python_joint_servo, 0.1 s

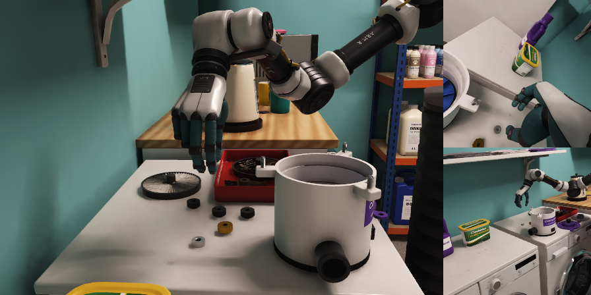R joints 34 43 86 50 -84 -12, 547 -470 158, 0 0 -100, 98 20 0, 36, tips 15 21 124, 24 72 126, 6 73 125, -10 40 66, -22 39 59. Torso joints 375. Base. Camera 1071 -185 354, -86 -43 -28, -44 90 -3
arm.servo_j([0.599, 0.749, 1.509, 0.871, -1.472, -0.212])
arm.gripper.move(0.036)
arm.move_thumb(0.015, 0.021, 0.124)
arm.move_index(0.024, 0.072, 0.126)
arm.move_middle(0.006, 0.073, 0.125)
arm.move_ring(-0.010, 0.040, 0.066)
arm.move_little(-0.022, 0.039, 0.059)
torso.move(0.375)
base.move(0.000, 0.000, 0.000)

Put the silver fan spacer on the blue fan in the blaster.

arm.servo_j([0.598, 0.719, 1.343, 0.860, -1.358, -0.348])
arm.move_thumb(0.015, 0.022, 0.124)
arm.move_middle(0.006, 0.072, 0.126)
arm.move_little(-0.021, 0.039, 0.059)
